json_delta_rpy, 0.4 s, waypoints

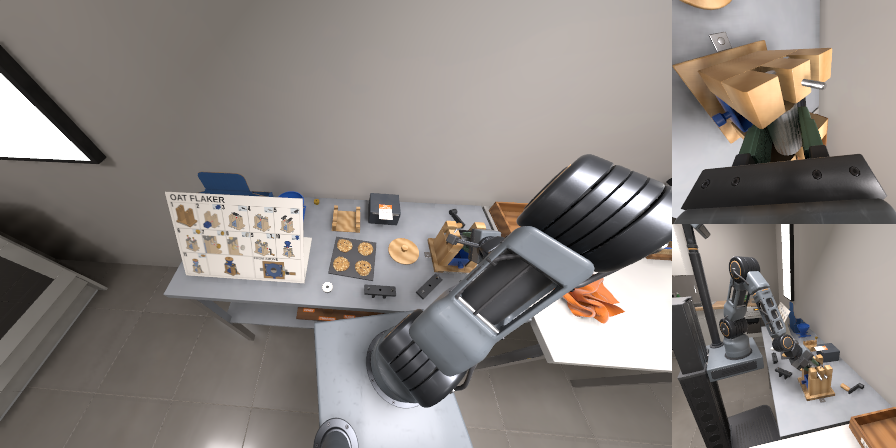R 361 -318 136, 69 -14 -71, 70 -13 70, 34. Base. Head -7 52. Camera 15 157 738, 61 -7 -79, -12 -99 0

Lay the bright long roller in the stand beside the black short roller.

{"arm": {"position": {"x": -0.2, "y": 0.5, "z": -20.1}, "rotation": {"roll": -0.1, "pitch": 0.3, "yaw": 0.0}, "grip": 0.01}, "base": {"forward": 0.1, "left": 0.0, "turn_left": 0.0}}
